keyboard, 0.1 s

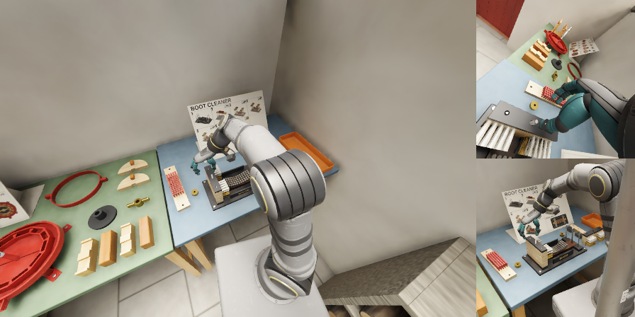R -126 488 385, 0 100 0, -99 0 -15, 44, tips 13 11 105, 20 68 106, 5 67 105. Base. Camera 657, 0 74 68, 100 0 0

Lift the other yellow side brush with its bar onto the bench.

> d3 f12 q1
